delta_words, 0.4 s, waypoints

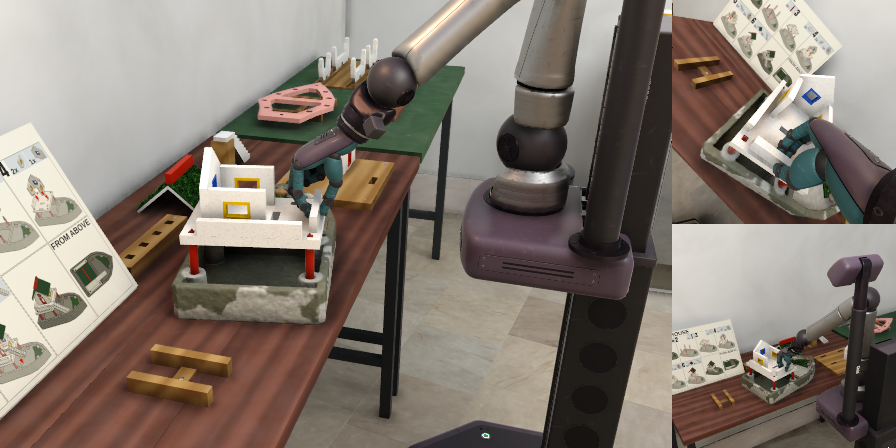R -27 481 1076, -1 100 2, -100 -1 2, 7, tips 16 36 124, 24 59 125, 6 58 125, -10 43 56, -22 42 51. Camera 635, 0 43 90, 100 -1 0

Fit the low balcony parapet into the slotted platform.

R right 1 down 8 away 1 close 7t501515495i499493497m499491496r500499500l501500500
